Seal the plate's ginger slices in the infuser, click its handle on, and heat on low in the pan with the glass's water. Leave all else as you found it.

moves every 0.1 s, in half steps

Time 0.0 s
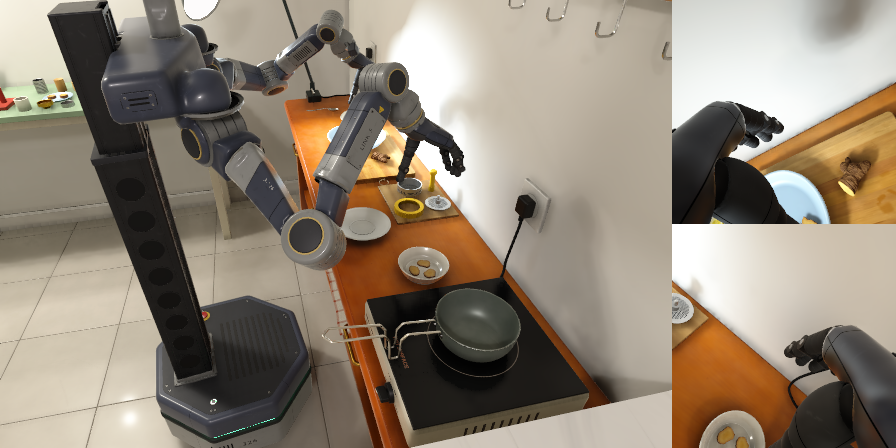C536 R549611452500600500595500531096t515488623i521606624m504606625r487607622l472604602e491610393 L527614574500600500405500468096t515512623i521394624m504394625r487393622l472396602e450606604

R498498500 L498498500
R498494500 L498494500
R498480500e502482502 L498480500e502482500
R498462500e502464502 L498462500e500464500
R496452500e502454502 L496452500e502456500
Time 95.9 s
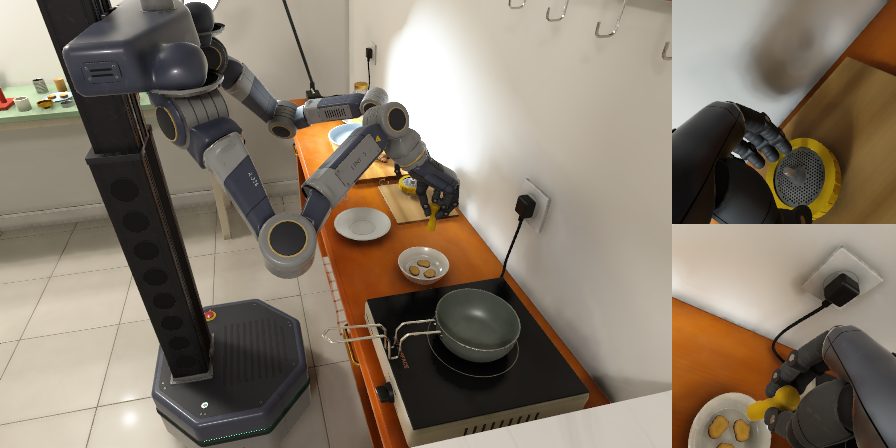C536 R553630443500600500600500493005t515534624i524555625m506554625r490543556l478542551e480609389 L555656528500600499400500502050t515486624i521421625m504420625r488420622l472418609e462626565

L498500502502398502500
L500502502500394502500
Rt502512496i498494498 L500502502502394502500
L498502502502402502500e556458436
L496506500502438500500
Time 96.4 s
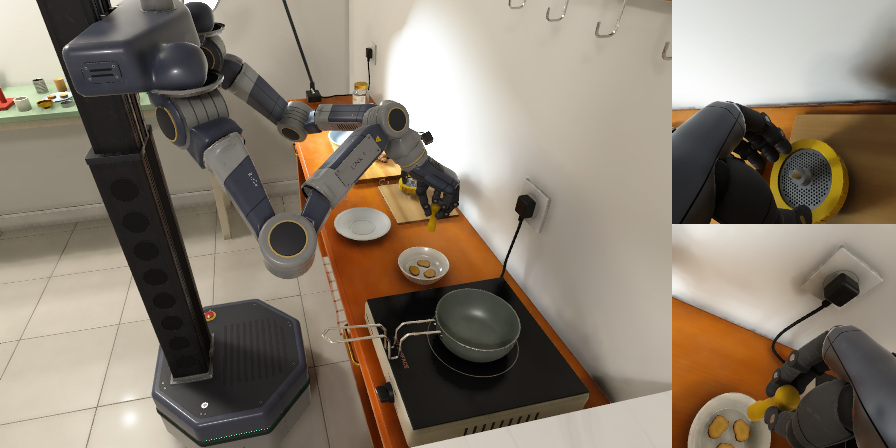C536 R554630443500600500600500493005t515534624i524555626m506554625r490543556l478542551e480609389 L556656528500600499439499421050t515486624i521421625m504421625r488420622l472418609e472621549

L496516500
L496532502
L496542502500506502500
L494546500500538504500
L494546498500574506500
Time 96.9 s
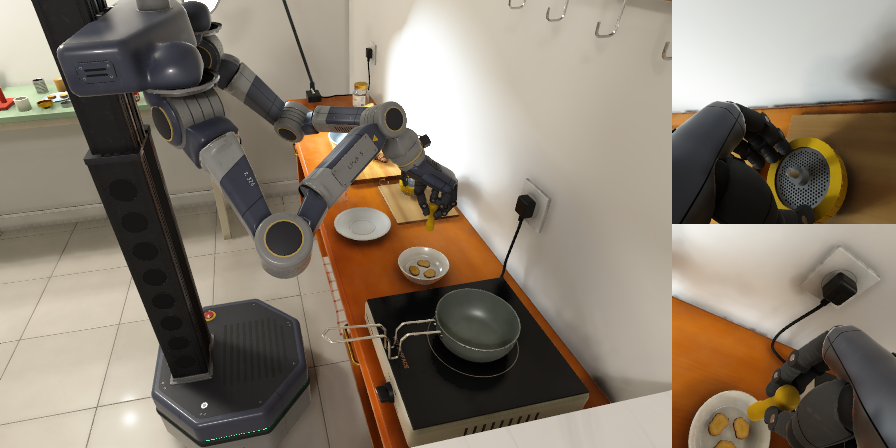C536 R552630443501600500600499492005t516535624i524555626m506554625r490543556l478542551e480609389 L556658528502600499428501431050t518486624i520421625m504422624r488420622l472418609e471622549

L494546498502590506500t498499501i501499500m500498501
L490546501502594504500t495499501m501498501e448532556
L488546503502594504500i502499501e455522553
Rt501510496 L486546505504592504500t491500502i502500501m500498502e465512544
L488546507504592502500t489500502
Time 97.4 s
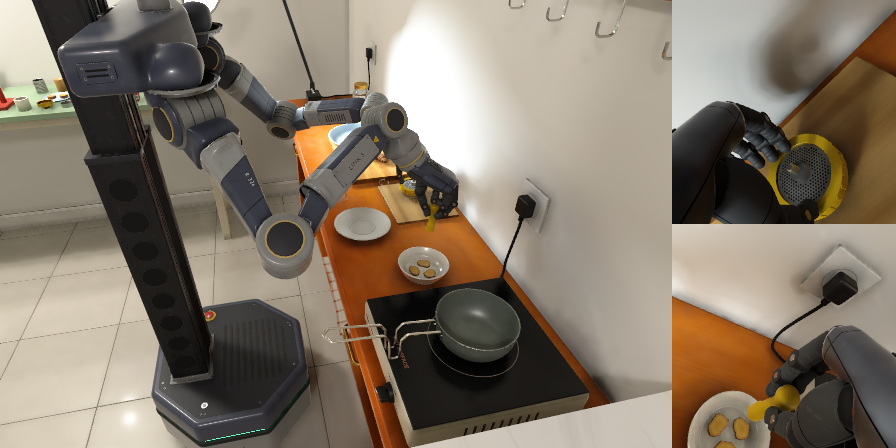C536 R553630442501600500600499492005t515534624i524555626m506554625r490543556l478542551e480609389 L556658526501600499401501510049t522484624i521419626m504421625r488420622l472418609e462626563

L489546509502594502500t487501501i501501500
L491548511502594502500t486502500i500501500
L493550513502594500500t485503500i499501500m501499501
L493550515502594500500t484503499
L493548513500588500500t483503499i499500500
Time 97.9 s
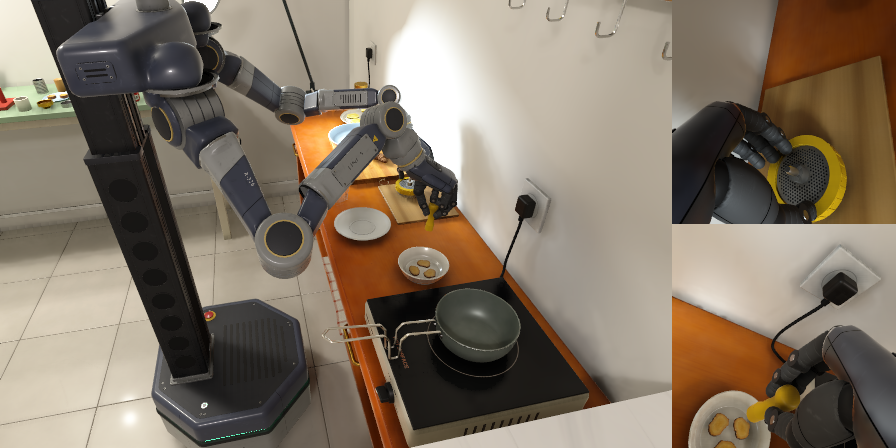C536 R552630443501600500600499493005t515534623i524555626m506554625r490543556l478542551e480609389 L555658526500600500443500582048t519484625i521421626m504421625r488420622l472418609e469617569

L495548510498556500500t483503499m501497501
Lt484503499
Lt484502499
L495546510500504500500t484502498
Li501498500
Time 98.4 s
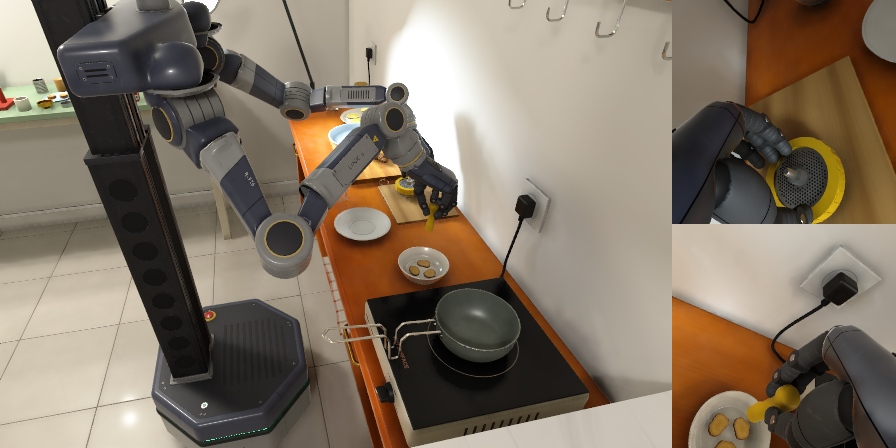C536 R553630443501600500600499493005t515534623i524555626m506554625r490543556l478542551e480609389 L555658526501600500456500590049t515485624i521422625m504421625r488420622l472418609e473613567

Lm501496501
hold
Rt500510497 L497546508500504502500t488502499
L497552508i500497500m500497501
L497556508500508502500
L497558508500524502500t489502499m500496501
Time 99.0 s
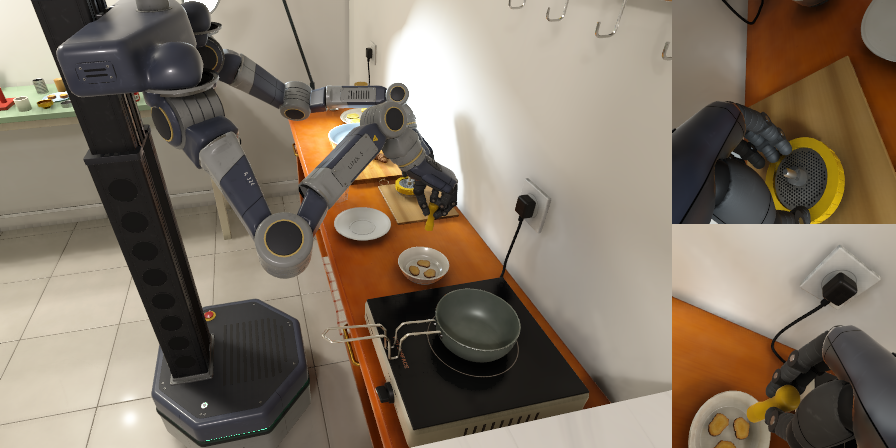C536 R552630443501600500600499493006t515534624i524555625m506554625r490543556l478542551e480609389 L555658526501600500457501590050t514486624i521422625m504421625r488420622l472418609e473613567

L497558508500540502500t489502500
L497558508500548502500i501496501
L495558508500546502500m500495502
L493558509500530502500t487501500
Li502497502
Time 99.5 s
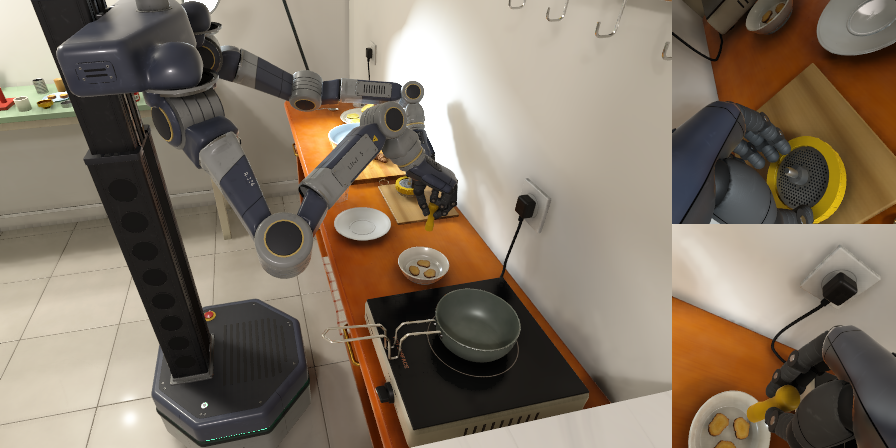C536 R552630443501600500600499493006t515534624i524555625m506554625r490543556l478542551e480609389 L556658526501600500487500599050t516486624i520421625m504421625r488420622l472418609e482603561

hold
L490558507498506502500i503497501
hold
hold
R506508534500498502500 L490526507i503497501
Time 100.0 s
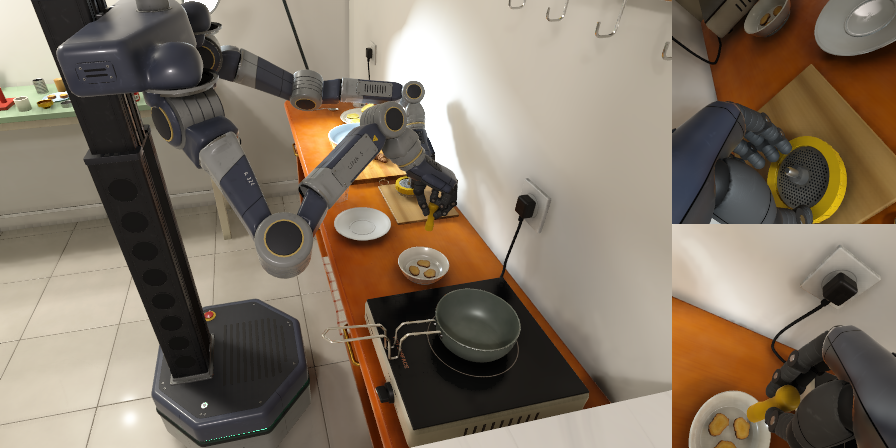C536 R552630443501600500600499493006t515534624i524555625m506554625r490543556l478542551e480609389 L556658526501600500489501599051t515486625i521421625m504420625r488420622l472418609e482603560

R506512566500496500500 L493494509t487506499i503492501m499491501r500495500l500496500
R504512590500494500500 L494468506t497515499i503482499m500483500r500487500l501491499
R495510601500492498500e548492551 L490444501500500502500t509520500i501477498m500475498r500480500l500486497e501484518
R491508605500490498500e546490555 L466450506499488512500t511517500i498485499m500485499l500488496
R495510605500490498500e544494563 L443472514496474524500t509509500m500495499r500490499l499490496
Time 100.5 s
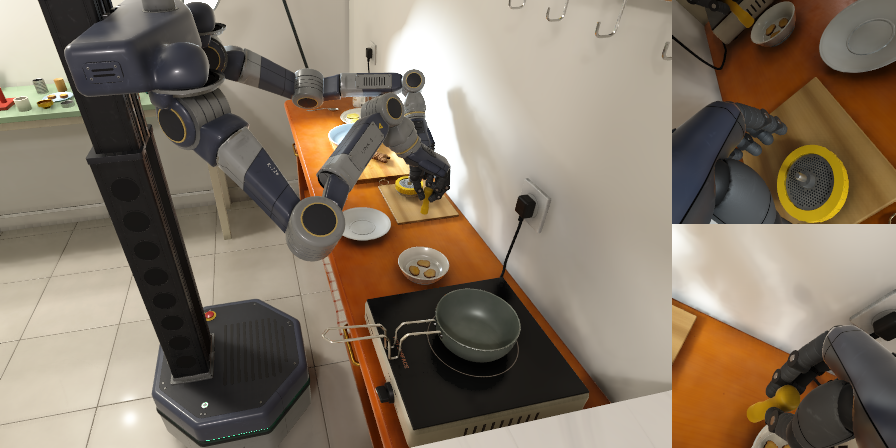C536 R554633464501600500600499498006t515534624i524555625m506554625r490543556l478542551e491608401 L555650527498600500489500599090t508503624i524398625m504398625r488404622l473406607e480603566

R497514606500490498500e541494567 L427484523489456541500i498502500m500502500
R499516606500488498500e537492568 L420484527480442555500
R499514606502488498500e533490570 L418482530472434560500r500499500
R497514604502488498500t501511497i499493497m500495498 L418484528466432556500
R497514602502490498500t501513497i498492497 L418486528459434551500
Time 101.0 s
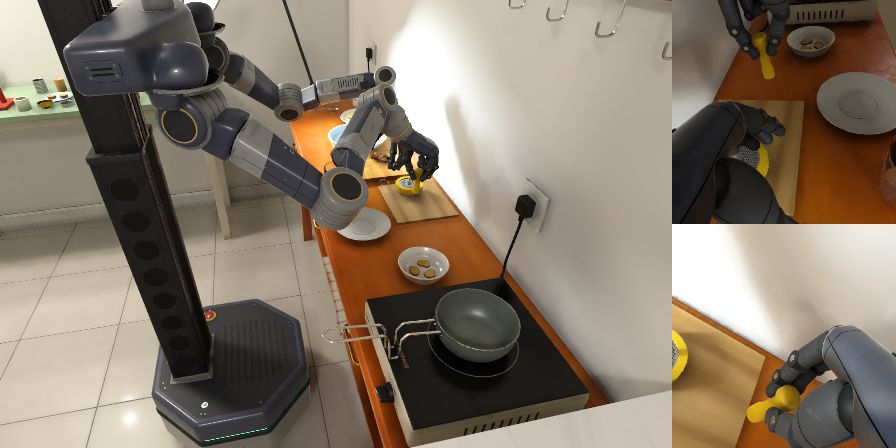C536 R554637496502600500599498510005t515534624i524555625m506554625r490543556l478542551e501605421 L530644534459584465436501577096t515509624i522398625m504397625r487397621l472400604e462619577

R497512602502490498500t501515496i498492497m500494497 L416488530453434545500
R497512602500490498500i498492497m499493497e515484581 L410488530448436537500
R498512596500492498500e511480579 L410492528452444529500
R499510574502494498500i498491496e504486564 L429504519463460518500
R499506548e501492544 L454516509477476512500
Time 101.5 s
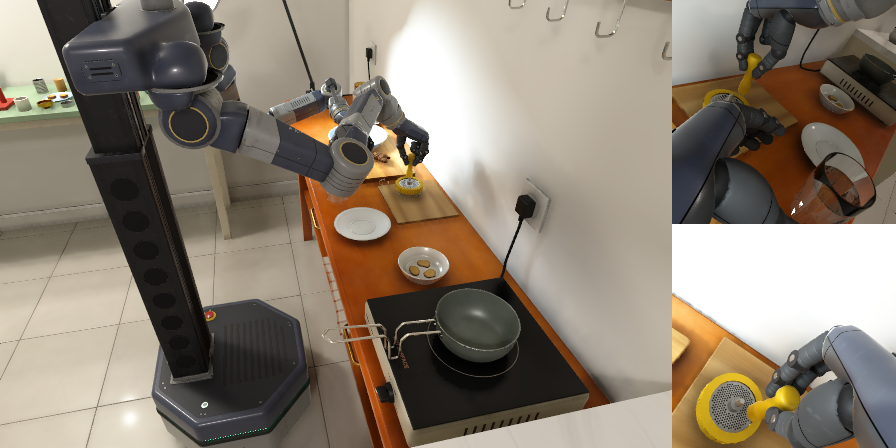C536 R553641523503600500598497518005t515534624i524555625m505554625r490543556l478542551e505602442 L508640540472545415405500531096t515508624i522398625m504397625r487397621l472400604e429640565

R501504522 L480514501
Rt502512496i498493497m500495497 L496506498498500502500
Rt501510497i499494498m500496498
hold
hold
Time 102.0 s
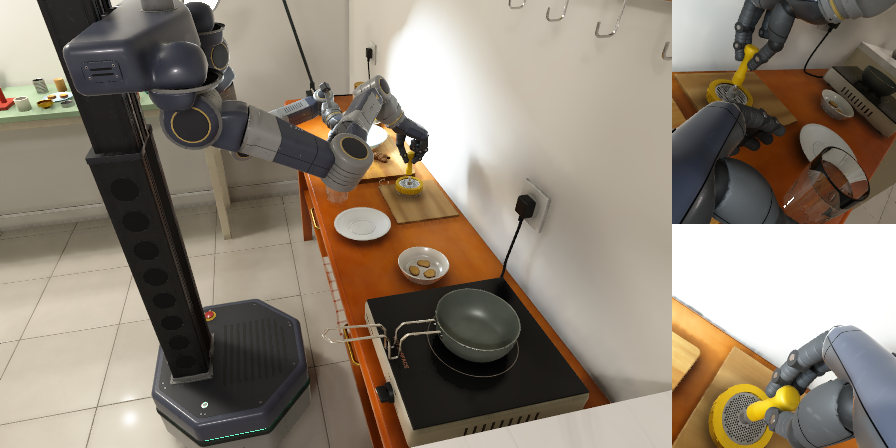C536 R554641526503600501598497518005t515534624i524555625m505554625r490543556l478542551e505601445 L506642540474540412404498528096t515508624i522398625m504397625r487397621l472400604e426642562

hold
R498500496 L498500496
R498500494 L498502496
hold
hold
hold
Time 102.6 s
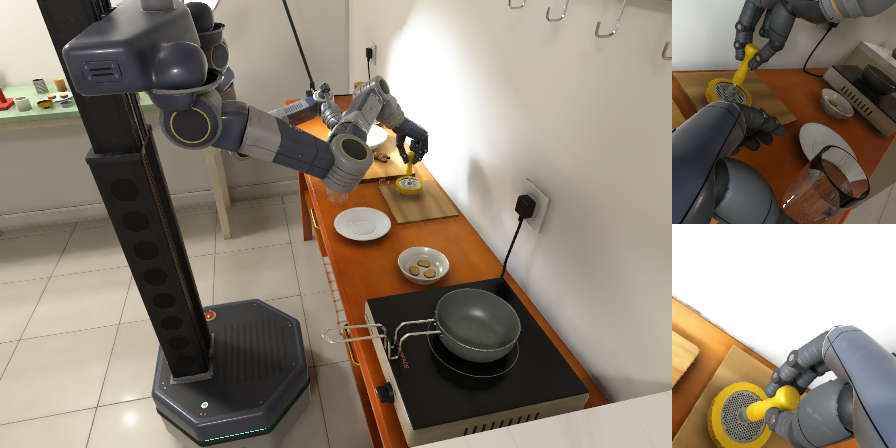C536 R554641526503600501598497518005t515534624i524555625m505554625r490543556l478542551e505601445 L506642540474540412404498528096t515508624i522398625m504397625r487397621l472400604e426642562

R500502498t501511496i498493497m500495497
R502506498t501512496
R504508496
R502508496
R500510496
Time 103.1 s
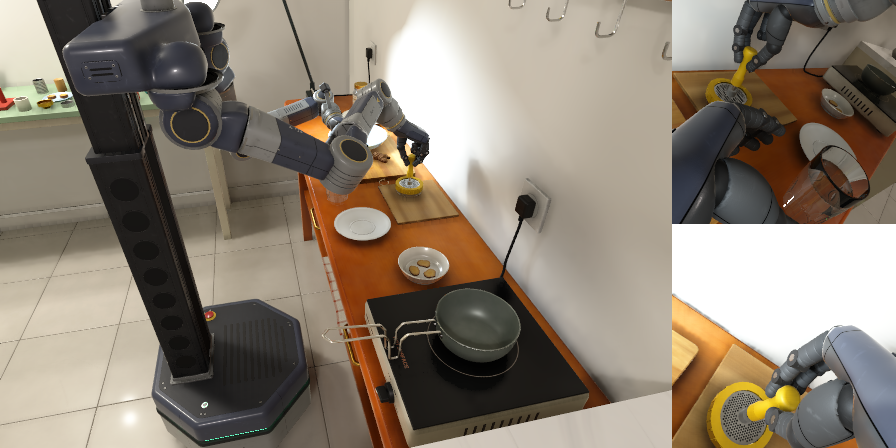C536 R555643526503600501598497518005t515534624i524554625m506554625r490543556l478542551e505602444 L506643540474540412404498528096t515508624i522398625m504397625r487397621l472400604e426642562

R498510498
R500510498
R500510500
R498508500
R496508498
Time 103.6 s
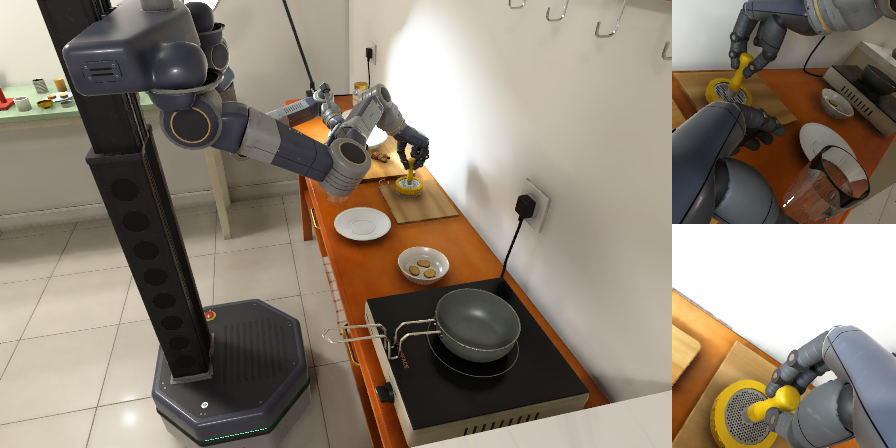C536 R555646526503600501598497518005t515534624i524554625m506554624r490543556l478542551e504603445 L506642540474540412404498528096t515508624i522398625m504397625r487397621l472400604e426642562

R498510496
R498514496t502514496i498492497m500494498
R498518498t502516495i498491497m500493497 L500500498
R498522498t503518494i497490496
R498526496m500492496
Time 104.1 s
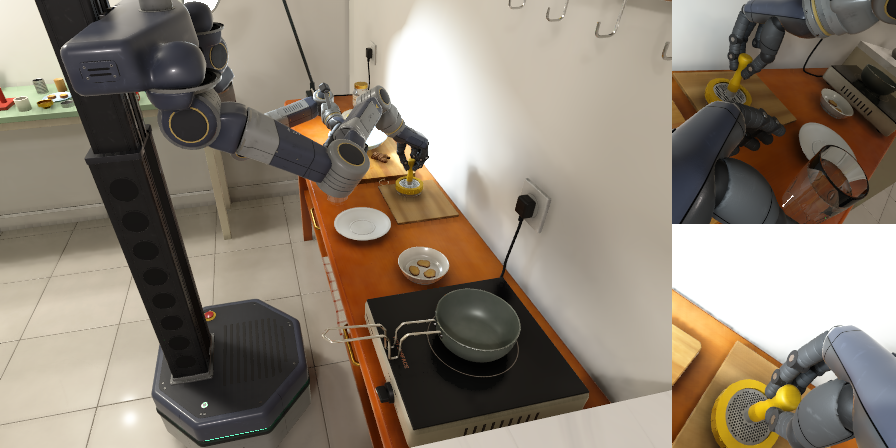C536 R555647526504600501598496519004t515534624i524554625m506553624r490543556l478542551e504604445 L505642540474541412404498528096t515508624i522398625m504397625r487397621l472400604e426642562

R498530496
R498532496t502519493i498492496
R500500500500500500500
R498500498498500502500
hold
